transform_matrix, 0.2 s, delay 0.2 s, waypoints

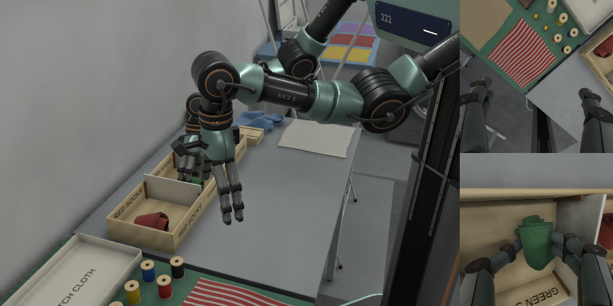R 542 -348 54, 23 25 -94, 64 69 34, 41, tips 0 -30 146, 12 29 147, -12 29 147. L 613 96 312, 0 0 -100, 0 -100 0, 126, tips 0 75 145, 12 -74 147, -12 -74 147. Base. Camera 850 755 800, -32 -81 -50, -93 38 -1
right matrix: -0.736 0.636 0.231 0.542 0.677 0.692 0.252 -0.348 0.000 0.342 -0.940 0.054; gripper: 0.041; thumb: 0.000 -0.030 0.146; index: 0.012 0.029 0.147; middle: -0.012 0.029 0.147
left matrix: 1.000 0.000 -0.002 0.613 0.000 -1.000 0.001 0.096 -0.002 -0.001 -1.000 0.312; gripper: 0.126; thumb: 0.000 0.075 0.145; index: 0.012 -0.074 0.147; middle: -0.012 -0.074 0.147
base: 0.000 0.000 0.000

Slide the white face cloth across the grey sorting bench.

right matrix: -0.736 0.644 0.206 0.541 0.677 0.701 0.225 -0.350 0.001 0.305 -0.952 0.066; gripper: 0.042; index: 0.012 0.028 0.146; middle: -0.012 0.028 0.147
left matrix: 1.000 0.001 -0.001 0.613 0.001 -1.000 0.001 0.096 -0.001 -0.001 -1.000 0.313
